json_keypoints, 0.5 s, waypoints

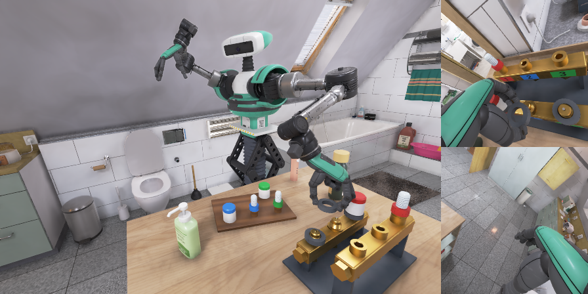R 429 32 1396, 0 0 -100, 100 0 0, 96, tips 15 -12 123, 21 106 124, 4 106 125, -13 107 122, -28 104 102. L 230 685 1051, 1 0 -100, 61 -79 1, 40, tips 16 -18 124, 24 -73 126, 6 -73 125, -11 -43 56, -22 -41 51. Base. Camera 678 972 1393, -41 -85 -34, -89 46 -7
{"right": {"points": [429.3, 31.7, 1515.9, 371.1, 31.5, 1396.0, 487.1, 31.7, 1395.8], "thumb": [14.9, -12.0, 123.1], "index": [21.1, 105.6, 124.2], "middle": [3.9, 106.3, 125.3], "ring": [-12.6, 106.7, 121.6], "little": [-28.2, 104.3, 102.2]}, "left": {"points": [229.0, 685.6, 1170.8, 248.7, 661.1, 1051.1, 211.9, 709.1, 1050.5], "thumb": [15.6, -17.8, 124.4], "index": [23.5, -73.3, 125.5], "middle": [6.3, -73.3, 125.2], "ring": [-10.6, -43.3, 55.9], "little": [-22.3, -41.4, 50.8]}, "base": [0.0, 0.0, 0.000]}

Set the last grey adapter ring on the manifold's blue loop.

{"right": {"points": [429.5, 31.8, 1515.8, 371.2, 31.5, 1395.9, 487.2, 31.7, 1395.7]}, "left": {"points": [224.9, 711.1, 1161.0, 245.4, 699.3, 1041.1, 205.8, 722.4, 1040.8], "thumb": [15.8, -30.0, 122.4], "index": [22.6, -66.4, 124.4], "middle": [6.4, -67.8, 123.8], "ring": [-10.3, -43.2, 56.2], "little": [-21.7, -41.4, 51.2]}, "base": [0.1, 0.1, 0.000]}
